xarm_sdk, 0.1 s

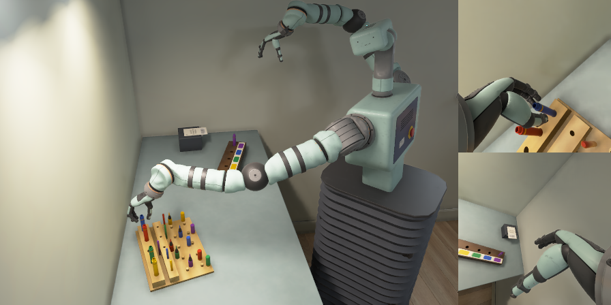R 490 21 496, 0 0 -100, 100 0 0, 81, tips 13 -10 103, 18 89 104, 3 90 105. L 554 692 88, 0 0 -100, -65 -76 0, 27, tips 12 -20 105, 20 -58 106, 5 -59 106. Base. Camera -313 1270 934, 55 -66 -51, -78 -63 -2
right.set_servo_cartesian([489.9, 21.0, 495.8, 179.9, 0.0, 89.9])
right.set_gripper_position(850)
right.move_thumb(12.6, -10.3, 103.3)
right.move_index(17.8, 89.0, 104.3)
right.move_middle(3.4, 89.6, 105.3)
left.set_servo_cartesian([554.1, 691.5, 88.3, -180.0, 0.1, -40.6])
left.set_gripper_position(280)
left.move_thumb(12.1, -19.6, 104.9)
left.move_index(20.4, -58.5, 105.6)
left.move_middle(4.8, -59.0, 105.6)
base.move(0.0, 0.0, 0.0)

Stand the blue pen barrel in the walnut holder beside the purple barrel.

right.set_servo_cartesian([489.9, 20.9, 495.8, 179.9, 0.0, 89.9])
left.set_servo_cartesian([554.2, 691.4, 88.4, -180.0, 0.1, -40.6])
left.set_gripper_position(187)
left.move_thumb(13.1, -26.6, 104.9)
left.move_index(20.4, -52.5, 105.6)
left.move_middle(5.8, -53.0, 105.6)
